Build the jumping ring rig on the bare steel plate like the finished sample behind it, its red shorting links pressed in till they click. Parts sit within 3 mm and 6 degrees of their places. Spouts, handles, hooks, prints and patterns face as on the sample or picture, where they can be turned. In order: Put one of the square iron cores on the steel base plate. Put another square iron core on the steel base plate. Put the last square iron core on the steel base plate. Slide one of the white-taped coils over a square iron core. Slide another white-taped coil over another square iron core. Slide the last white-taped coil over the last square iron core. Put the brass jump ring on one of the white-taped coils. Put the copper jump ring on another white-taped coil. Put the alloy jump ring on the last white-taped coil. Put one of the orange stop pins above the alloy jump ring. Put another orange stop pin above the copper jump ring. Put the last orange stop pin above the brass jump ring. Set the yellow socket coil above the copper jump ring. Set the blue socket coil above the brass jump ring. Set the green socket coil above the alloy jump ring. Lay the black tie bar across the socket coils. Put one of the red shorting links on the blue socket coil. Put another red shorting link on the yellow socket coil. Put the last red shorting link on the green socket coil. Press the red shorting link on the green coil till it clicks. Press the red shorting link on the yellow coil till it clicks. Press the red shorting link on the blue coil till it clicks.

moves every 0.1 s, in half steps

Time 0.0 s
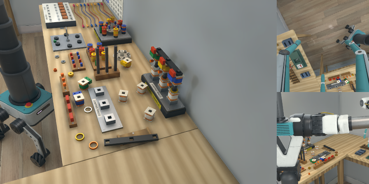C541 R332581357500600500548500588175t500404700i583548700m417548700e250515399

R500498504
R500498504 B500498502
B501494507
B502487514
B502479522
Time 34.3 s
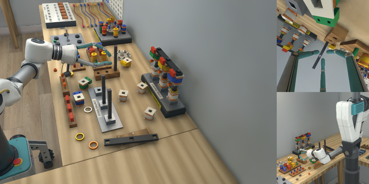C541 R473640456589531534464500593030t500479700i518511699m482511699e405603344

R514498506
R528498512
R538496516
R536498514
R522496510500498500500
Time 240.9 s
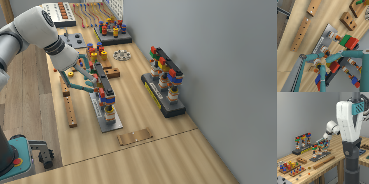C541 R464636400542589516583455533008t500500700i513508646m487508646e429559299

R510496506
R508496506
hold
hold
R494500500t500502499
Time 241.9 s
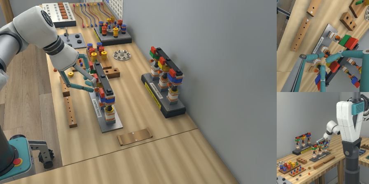C541 R463636399542589516583455532009t500501699i513508646m487508646e429559298

R474498492
hold
R494498500
R496498502
hold
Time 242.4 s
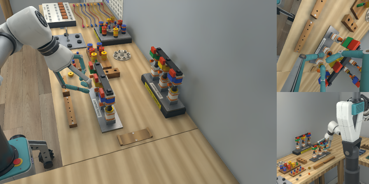C541 R460636398542589516583455532008t500500699i513508646m487508646e428559297

hold
hold
R506498504
R514498506500502500500
R518498510
R518498510
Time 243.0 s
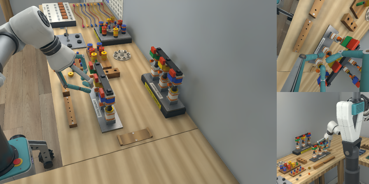C541 R462636399542589516583455532008t500500699i513508646m487508646e428559298

R516496508500500498500
R512496506
R510498506
R508498506
R506498504
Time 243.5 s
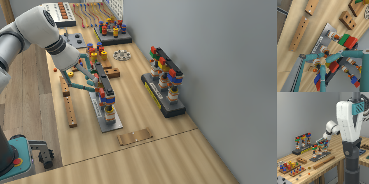C541 R465636400543589516583454532008t500500699i513508646m487508646e429560299

R504498504
R500498502t500501500
R498498502
R494498500
R490498498t500502500
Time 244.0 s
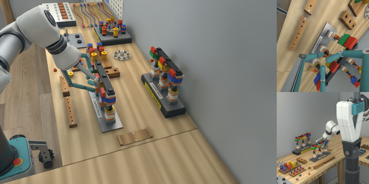C541 R466636400543589516583454532009t500499700i513508646m487508646e429560299

R484498496
R478498494
R472498492
R470498490t500499500
R476498492
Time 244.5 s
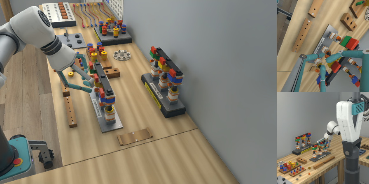C541 R462636399543589516583454532009t500501700i513508646m487508646e428560298

hold
hold
hold
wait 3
R502480488500500506500
R508460474500498512500
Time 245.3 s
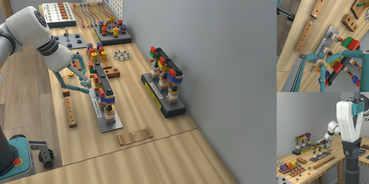C541 R460636398542589516583455532008t500500700i513508646m487508646e427559297

R516432454502498518500
R522416440502498524500
R524404432502498528500
R526400430502496530500
R526400430502496530500
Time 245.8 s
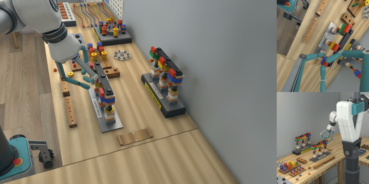C541 R464620385526595518589469533008t500500700i513508646m487508646e426537285

R526400430502496530500
R524404430500498530500
R522408436500498528500
R516424448500498524500
R510444464500498518500
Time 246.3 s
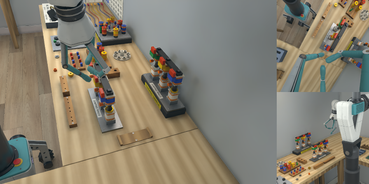C541 R469600371506598519593487535008t500500700i513508646m487508646e420521277

R502468480
hold
hold
R496498502500500500500
R498498502
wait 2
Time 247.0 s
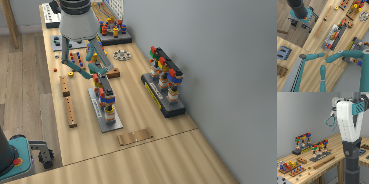C541 R469597368502598519593491535008t500500700i513508646m487508646e419519277

R494520506500500494500
R492546514498502486500
R488578524498502476500
R488598530498504468500
R486612534500502464500
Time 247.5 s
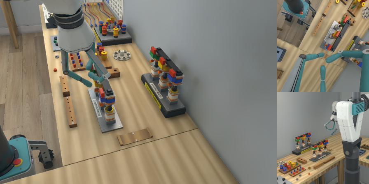C541 R469608371513598518592481534008t500500700i513508646m487508646e419522277

R484616536500502464500
R484616536500502464500e512568522
R484610536498504464500e512578524
R488590530500502470500
R490564524500502476500
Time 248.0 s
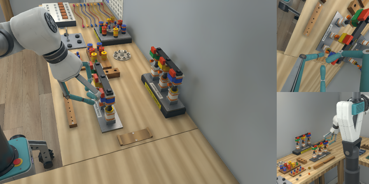C541 R468632378537592516586460532008t500500700i513508646m487508646e422538282

R494534512
hold
R500502502
R500498502
hold
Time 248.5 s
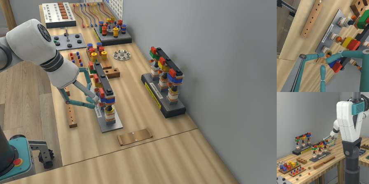C541 R468636379542589516583455532008t500500700i513508646m487508646e422542284

hold
hold
R506496504
R514496508
R518496510498500498500
R516496508
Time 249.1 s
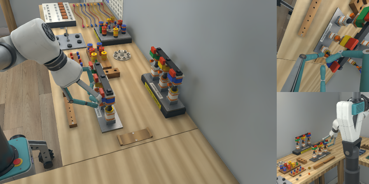C541 R471636381542589516583455532008t500500700i513508646m487508646e423543284

R512496506
R512496504
R510498506
R508498506
Rt500501500
